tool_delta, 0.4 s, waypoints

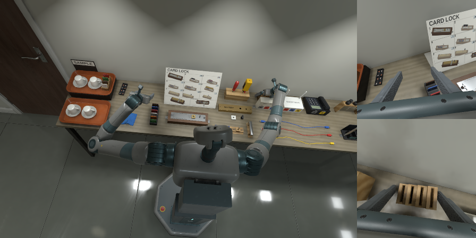R 808 1400 1036, -2 91 42, 100 0 5, 126. L -155 1205 874, 20 66 73, 96 0 -26, 88. Base. Camera 1427, 5 87 49, 100 -6 0

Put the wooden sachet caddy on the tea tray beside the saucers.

R500499499500500500463 L500500500500500500500
